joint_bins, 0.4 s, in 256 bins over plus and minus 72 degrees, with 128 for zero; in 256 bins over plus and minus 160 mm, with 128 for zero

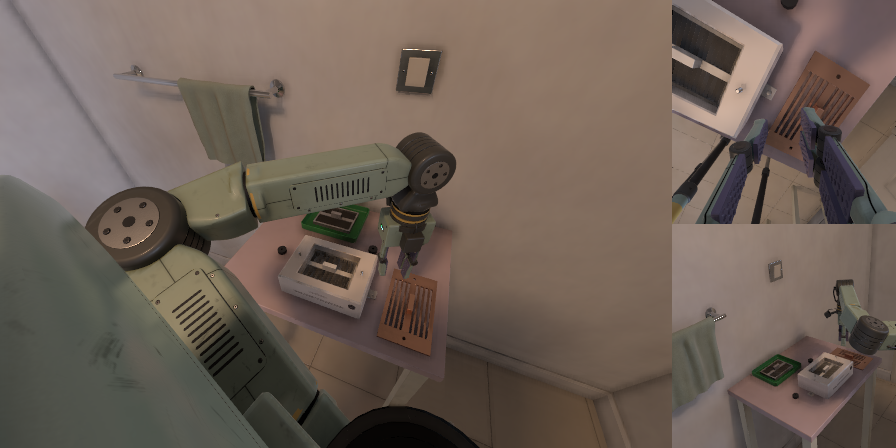R joints -92 106 73 127 68 94 -84, 549 150 134, 0 1 -100, 71 -70 -1, 34. Torso joints 580. Base. Camera 221 51 555, 58 45 -68, 62 -79 0

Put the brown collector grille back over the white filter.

142 121 137 134 139 123 152 73 128 128 128 128
